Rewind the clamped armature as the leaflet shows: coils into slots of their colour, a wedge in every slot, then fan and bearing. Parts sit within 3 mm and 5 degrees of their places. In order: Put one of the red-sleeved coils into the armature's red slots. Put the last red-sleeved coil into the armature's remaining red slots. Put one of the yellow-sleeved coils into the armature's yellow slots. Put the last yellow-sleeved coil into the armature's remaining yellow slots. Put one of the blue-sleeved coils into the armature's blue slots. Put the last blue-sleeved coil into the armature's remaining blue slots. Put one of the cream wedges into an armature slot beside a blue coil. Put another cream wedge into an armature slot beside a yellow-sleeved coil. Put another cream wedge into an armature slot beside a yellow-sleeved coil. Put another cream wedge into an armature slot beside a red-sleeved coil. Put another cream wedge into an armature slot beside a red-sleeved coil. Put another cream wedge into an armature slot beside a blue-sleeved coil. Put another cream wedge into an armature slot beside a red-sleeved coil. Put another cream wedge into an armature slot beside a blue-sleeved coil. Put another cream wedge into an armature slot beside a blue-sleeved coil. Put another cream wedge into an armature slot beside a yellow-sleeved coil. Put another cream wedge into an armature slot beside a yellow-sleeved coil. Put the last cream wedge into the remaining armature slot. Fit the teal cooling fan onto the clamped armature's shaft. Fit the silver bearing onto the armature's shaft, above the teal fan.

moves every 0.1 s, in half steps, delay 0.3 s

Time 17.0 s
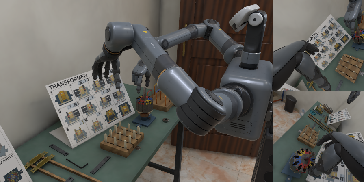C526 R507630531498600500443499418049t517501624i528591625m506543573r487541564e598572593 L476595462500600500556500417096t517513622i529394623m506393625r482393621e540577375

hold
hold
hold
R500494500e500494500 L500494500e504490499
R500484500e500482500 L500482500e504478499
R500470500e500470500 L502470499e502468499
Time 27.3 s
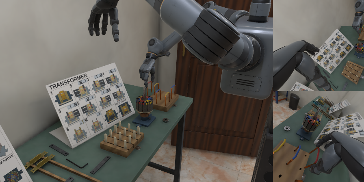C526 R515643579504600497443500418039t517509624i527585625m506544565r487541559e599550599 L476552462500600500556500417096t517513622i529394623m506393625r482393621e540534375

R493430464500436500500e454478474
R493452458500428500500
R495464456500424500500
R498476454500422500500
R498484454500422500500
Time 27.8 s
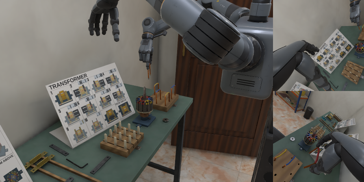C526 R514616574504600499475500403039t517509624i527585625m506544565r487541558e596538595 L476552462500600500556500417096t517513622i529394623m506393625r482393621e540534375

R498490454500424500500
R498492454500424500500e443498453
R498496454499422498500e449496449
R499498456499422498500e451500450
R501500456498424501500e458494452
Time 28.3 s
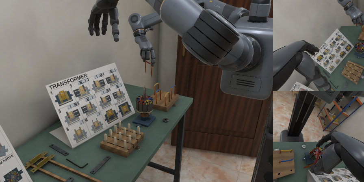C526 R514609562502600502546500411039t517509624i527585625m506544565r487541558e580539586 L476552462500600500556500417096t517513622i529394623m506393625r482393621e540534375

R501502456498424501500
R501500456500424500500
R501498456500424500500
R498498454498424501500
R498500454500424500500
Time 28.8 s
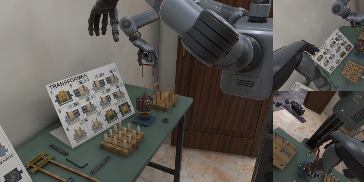C526 R513609549500600501596500472039t517509624i527585625m506544565r487541558e567536571 L476552462500600500556500417096t517513622i529394623m506393625r482393621e540534375

R499504456500424500500
R499510456497424499500
R500522458497426499500e491482463
R500532460500430500500
R501552468500446500500
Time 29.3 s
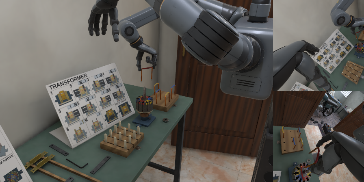C526 R513610536500600500590500544039t517509624i527585625m506544565r487541558e562532560 L476552462500600500556500417096t517513622i529394623m506393625r482393621e540534375

R500566481500466500500
R500558494500484500500
R500536500
R501516502
hold
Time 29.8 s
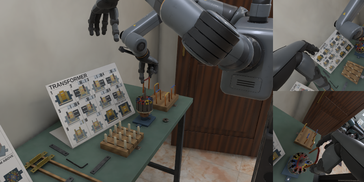C526 R513621528501600499558500581039t517509624i527585625m506544565r487541558e559533554 L476552462500600500556500417096t517513622i529394623m506393625r482393621e540535375

hold
hold
R498502501499500498500
R496504501498500494500
R498506501
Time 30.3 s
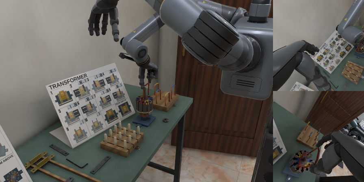C526 R513626528501600499557500582039t517509624i527585625m506544565r487541558e558536554 L476552462500600500556500417096t517513622i529394623m506393625r482393621e540535375

R500508500
R502508499
R502510499
R500510500
R501510502
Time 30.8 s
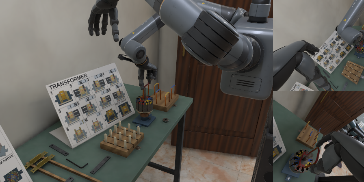C526 R513628528503600498557499582039t517509624i527585625m506544565r487541558e557538553 L476552462500600500556500417096t517513622i529394623m506393625r482393621e540535375

hold
R500502500
hold
hold
R502506499
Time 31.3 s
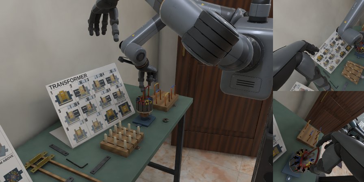C526 R513630528503600498557499582039t517509624i527585625m506544565r487541558e557539553 L476552462500600500556500417096t517513622i529394623m506393625r482393621e540535375

R500514500
R500522500
R500528500
R500530500
R500530500
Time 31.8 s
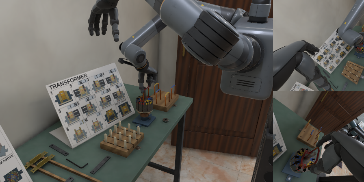C526 R513632528503600498557499582039t517509624i527585625m506544565r487541558e557540553 L476552462500600500556500417096t517513622i529394623m506393625r482393621e540535375

R500528500
R501524502
R501520502
R502516499
R502510499
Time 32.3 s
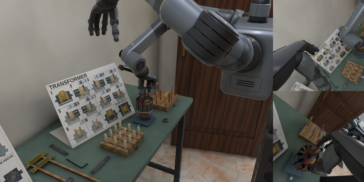C526 R513640528503600498557499582039t517509624i527585625m506544565r487541558e555545552 L476552462500600500556500417096t517513622i529394623m506393625r482393621e540535375

R500506500
hold
hold
hold
Rt501503500i500497500
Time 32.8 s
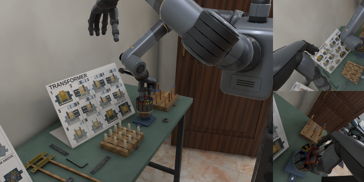C526 R513644528503600498557500582039t517509624i527585625m506544565r487541558e555548551 L476552462500600500556500417096t517513622i529394623m506393625r482393621e540535375

Rt500499500i500499500
Ri500501500
Rt500499500i500502500
Rt500498500i500503500
R500496500t500497500i500503500m500500501
R502482499t500495500i500504500m500500505r500499504
R502462499m500500506r500499506
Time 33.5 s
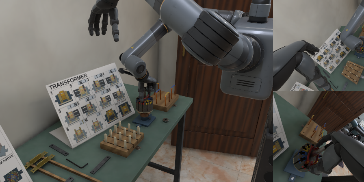C526 R513644528503600498557500582041t517507624i527586625m506544565r487541558e555548551 L476552462500600500556500417096t517513622i529394623m506393625r482393621e540535375

R503432501500504500500t500497500i500502500m500500506r500499506
R504412505500514500500m500500505r500500504
R514428517500542500500e518464526
R524458530501568502500m500500502e518486538
R526482536501580502500r500500501e519504548
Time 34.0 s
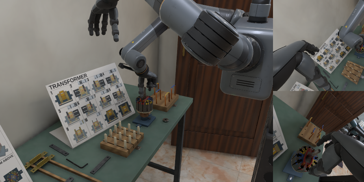C526 R513635528503600498558500581048t517502624i528591625m506544571r487540564e556542553 L476553462500600500556500417096t517513622i529394623m506393625r482393621e540535375

R526494538500586500500e524512556
R526498538502584499500e525512555
R528500537502584499500e533508559
R528500535502584499500
R527502533502582499500
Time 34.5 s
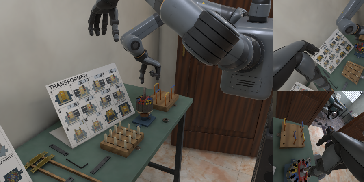C526 R518623535500600498594501533049t517501624i528591625m506544575r487540566e562538564 L476553462500600500556500417096t517513622i529394623m506393625r482393621e540534375

R526502536502584499500
R526502536502584499500
R528500535500584500500
R528502535499582498500e577488553
R528502535499582498500
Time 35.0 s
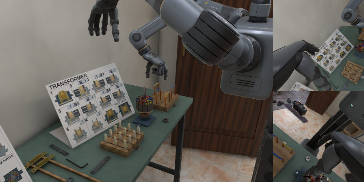C526 R525623545500600501589500455049t517501624i528591625m506544575r487540567e574540581 L476552462500600500556500417096t517513622i529394623m506393625r482393621e540534375

R526504536499584498500
R526508536499582498500
R526512536499582498500
R528518535499582498500
R527526533499580498500
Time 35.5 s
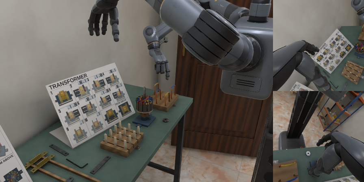C526 R533624555503600501529500404049t517501624i528591625m506544575r487540567e596538595 L476552462500600500556500417096t517513622i529394623m506393625r482393621e540534375

R524548530499572498500
R518572526499558498500
R510592514500530500500
R504600505
R498588501501500502500
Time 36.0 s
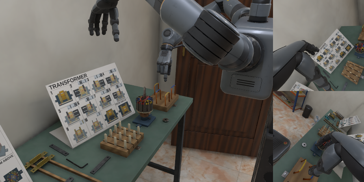C526 R540631564505600498455500411049t517501624i528591625m506544575r487540567e619539601 L476552462500600500556500417096t517513622i529394623m506393625r482393621e540534375

R497570499
R501548497
R502526499
R500510500
R500504500
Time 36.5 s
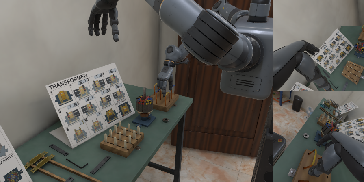C526 R541655566505600496443500418049t517501624i528591625m506544575r487540567e615550603 L476553462500600500556500417096t517513622i529394623m506393625r482393621e540534375

hold
hold
R500496500t500502500i500499500
R500494500t500508500i499493500
Rt500511500i499490500
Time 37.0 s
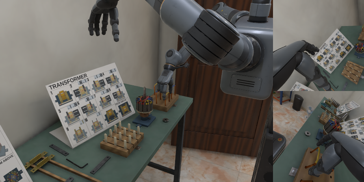C526 R541658566505600497443500418049t517501624i528591625m506544575r487540567e614553603 L476552462500600500556500417096t517513622i529394623m506393625r482393621e540534375

R500500500t500501500i500500499
Rt501504500i500497500m500500499r500500498
Rt501505500i500495500m500500497r500500497
Rt501507500i500494500r500500497
Rt500506500i499494500m500500497r500500497
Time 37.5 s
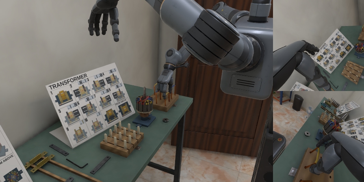C526 R541658566505600497443500418040t516508624i527585625m506544575r487540567e614553603 L476552462500600500556500417096t517513622i529394623m506393625r482393621e540534375

R500498500t500506500m500500497r500500497
R500488500m500500497r500500497
R498474501m500500497r500500497
R496450501
R496428501498500501500t501506500m500500497r500501498
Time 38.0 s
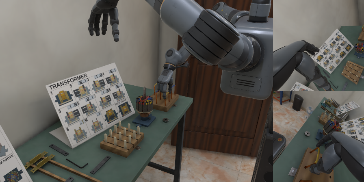C526 R541658566505600497443500418039t516509624i527584625m506544570r487540562e614552603 L476552462500600500556500417096t517513622i529394623m506393625r482393621e540534375

R496406501
R494392502
R491386499499496498500
R484386490500490500500
R473398475500478500500
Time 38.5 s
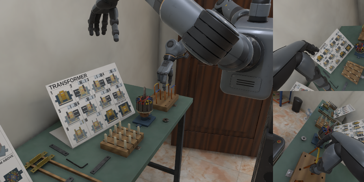C526 R540642566504600496443499418039t516509624i527584625m506544566r487541558e620544602 L476552462500600500556500417096t517513622i529394623m506393625r482393621e540534375

R462410459500468500500
R449432445500458500500
R444456434501450502500
R440478427501444502500e391492471
R441492424501444502500e386500462
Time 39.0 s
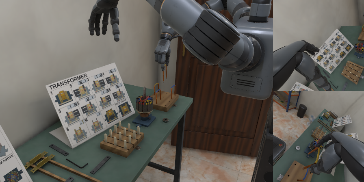C526 R534613562504600497456499410039t516509624i527585625m506544566r487541558e620534600 L476552462500600500556500417096t517513622i529394623m506393625r482393621e540534375

R440498422499444504500e390510455
R443504425499444504500
R446520429499446504500
R451540436499452504500
R467560456501468502500
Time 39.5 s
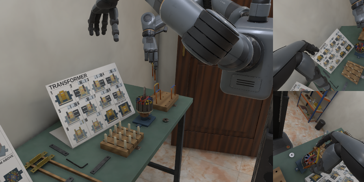C526 R518607542502600499507499400039t516509624i527584625m506544566r487541558e591534591 L476552462500600500556500417096t517513622i529394623m506393625r482393621e540534375

R485570478501484502500
R496556495
R501534502
R503516501
hold
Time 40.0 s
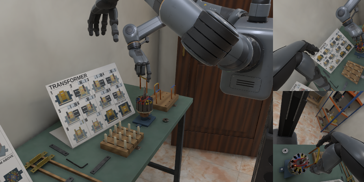C526 R507619527501600499543499409039t516509624i527585625m506544566r487541558e570544578 L475553462500600500556500417096t517513622i529394623m506393625r482393621e540534375

R500500500
hold
hold
R501502502499500503500
R501504504497500505500
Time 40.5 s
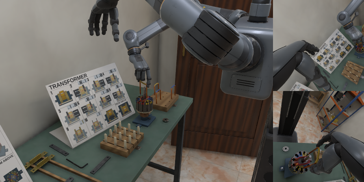C526 R507624528500600499542499409039t516509624i527585625m506544566r487541558e569547578 L476552462500600500556500417096t517513622i529394623m506393625r482393621e540534375

R503506501
R502508499
R500510500
R500510500
R500510500
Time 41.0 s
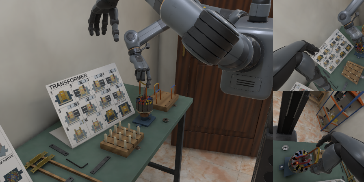C526 R507625528498600498542499409039t516509624i527585625m506544566r487541558e570547579 L476552462500600500556500417096t517513622i529394623m506393625r482393621e540534375

R500510500
hold
hold
hold
R502508499
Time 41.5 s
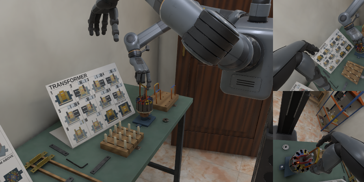C526 R507628528498600498542499409039t516509624i527585625m506544566r487541558e570549579 L476552462500600500556500417096t517513622i529394623m506393625r482393621e540534375

R502516499
R500526500
R501532502
R501534502
R500534500
R500532500e494514494
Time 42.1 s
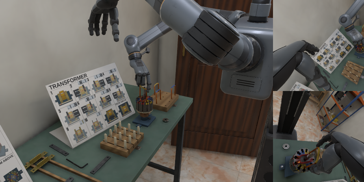C526 R507631528498600498542499409039t516509624i527585625m506544566r487541558e569551578 L476552462500600500556500417096t517513622i529394623m506393625r482393621e540534375

R500528500e497510497
R502522499e497510497
R502518499
R500512500
R500506500
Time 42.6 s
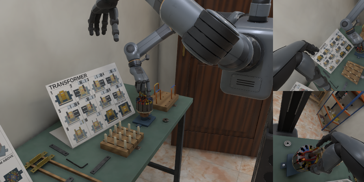C526 R507640528498600498542499409039t516509624i527585625m506544566r487541558e568556577 L476552462500600500556500417096t517513622i529394623m506393625r482393621e540534375

R500502500
Rt502506500m500501500r500501500
hold
hold
Rt501503500i500497500
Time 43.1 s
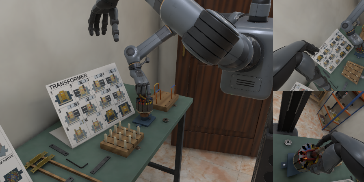C526 R507643528498600498542499409039t516509624i527585625m506544566r487541558e567557577 L476552462500600500556500417096t517513622i529394623m506393625r482393621e540534375

R500498500t499500500i500499500m500499500r500499500
Rt499499500i500501500
Rt499498500i500502500
Rt500498500i500502500
R501496502t500497500i500503500
R501482502t500496500i500505500m500500503r500499503
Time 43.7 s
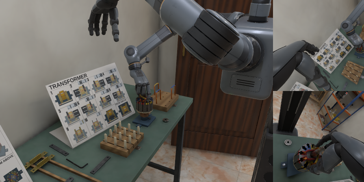C526 R507643528498600498542499409040t517508624i527585625m506544566r487542558e567557577 L476552462500600500556500417096t517513622i529394623m506393625r482393621e540534375

R500464500t500496500m500500506r500499505
R500434500500502500500m500500506r500499506
R505414509499504498500t500498500m500500505r500500505
R513424542499518498500m500500504
R522452577501532497500r500500502
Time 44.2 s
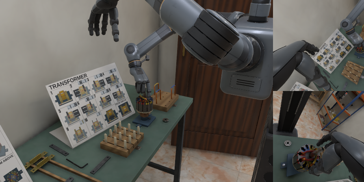C526 R507639528498600498542499409047t516503624i528591625m506543569r487540561e568555577 L476552462500600500556500417096t517513622i529394623m506393625r482393621e540534375

R529478600501540496500
R531494606501542496500e570484550
R529500606501544496500e570486543
R528500602501544496500e568492537
R529502600499542496500e566496532
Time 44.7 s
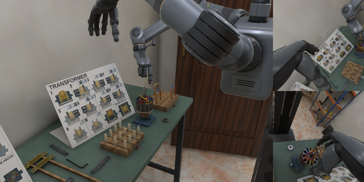C526 R511623542499600499522499402049t516502624i528591625m506543575r487540566e581545588 L476552462500600500556500417096t517513622i529394623m506393625r482393621e540534375

R530500602499542496500
R528500604501542496500
R528506604501542496500
R528518602499542496500
R525532595499540498500
